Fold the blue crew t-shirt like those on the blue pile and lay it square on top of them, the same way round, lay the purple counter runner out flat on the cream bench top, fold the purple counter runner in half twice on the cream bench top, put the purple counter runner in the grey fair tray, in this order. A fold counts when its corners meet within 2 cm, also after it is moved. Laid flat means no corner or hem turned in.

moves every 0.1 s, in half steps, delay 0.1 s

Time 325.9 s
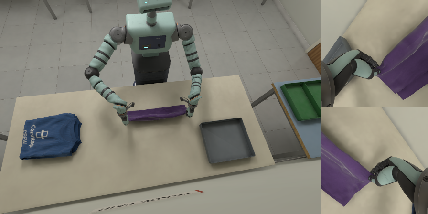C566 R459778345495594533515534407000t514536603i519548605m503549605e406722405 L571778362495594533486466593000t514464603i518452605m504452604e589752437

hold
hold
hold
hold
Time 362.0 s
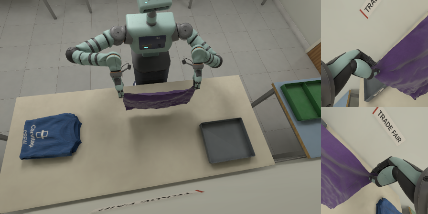C566 R460712361503598479515479403000t513536602i517546604m504545604e387694418 L570711379504598479485521597000t513463602i517455604m504456604e615720438

hold
hold
hold
R500500502502500500500 L500502502
R500506502 L500506502502500500500
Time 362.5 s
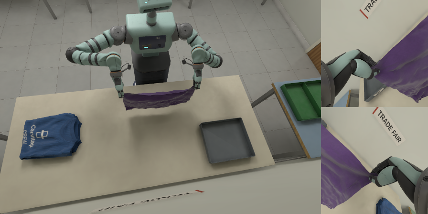C566 R460712361503598479515479403000t513536602i517546604m504545604e387694418 L570711379504598479485521597000t513463602i517455604m504456604e615720438

R500512500504500500500 L500512502504500502500
R500518500504500500500 L502516500506500502500
R500522498506500500500 L502522498506500500500
R500526496508500502500 L502526496506500500500
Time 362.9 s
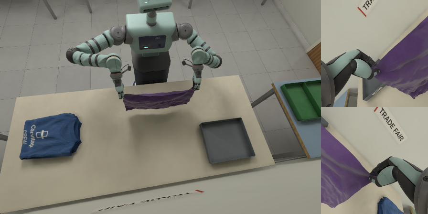C566 R460715361503598482515482403000t513536602i517546604m504545604e387696417 L570715378503598483484518597000t513463602i517455604m504456604e615722439

R500526492508500502500 L502526492508500502500
R500526488506500502500 L502526488508500502500e484528494
R502524482506500500500 L504526482506500500500e480530492
R504524476508500500500 L504524476506500500500e480524492
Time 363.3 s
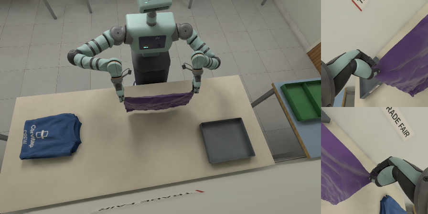C566 R460722359502599488515488402000t513536602i517546604m504545604e388699415 L570722376502599488484512598000t513463602i517455604m504456604e612728438

R504520474506500502500 L504520474506500500500e480518490
R504520472506500502500 L504520474506500500500e480516488
R504518472506500500500 L504518472506500502500e478514486
R506518470506500500500 L504518470506500502500
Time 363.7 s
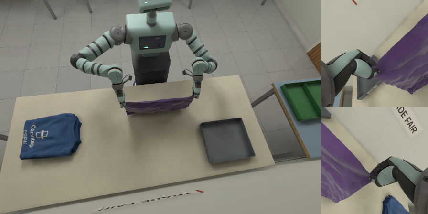C566 R461727353501600494516493401000t513536602i517546604m504545604e391702412 L571726370501600493484507599000t513463602i517455604m504456604e609730437

R506518472506500502500 L504518472506500500500
R504518474 L504518474504500500500
R504520476502500500500 L504518476502500500500
R504522476502500500500 L504520476502500500500
